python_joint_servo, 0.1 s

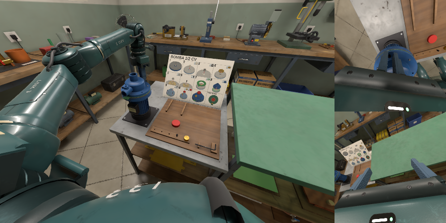R joints 104 120 -36 111 -63 93 10, 214 -502 483, 86 4 -50, -4 -99 -14, 110. L joints 98 36 -88 48 -89 99 -21, 603 356 218, 0 -1 -100, -54 -84 0, 14. Torso joints 322. Base. Head 20 42. Camera 108 29 496, 69 26 -68, 35 -94 0
right.servo_j([1.816, 2.102, -0.636, 1.943, -1.107, 1.619, 0.177])
right.gripper.move(0.110)
left.servo_j([1.716, 0.634, -1.535, 0.832, -1.559, 1.736, -0.365])
left.gripper.move(0.014)
torso.move(0.322)
base.move(0.000, 0.000, 0.000)
head.move(0.355, 0.741)

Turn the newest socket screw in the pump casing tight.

right.servo_j([1.816, 2.102, -0.637, 1.942, -1.107, 1.619, 0.176])
left.servo_j([1.716, 0.634, -1.534, 0.830, -1.559, 1.735, -0.361])
head.move(0.353, 0.741)
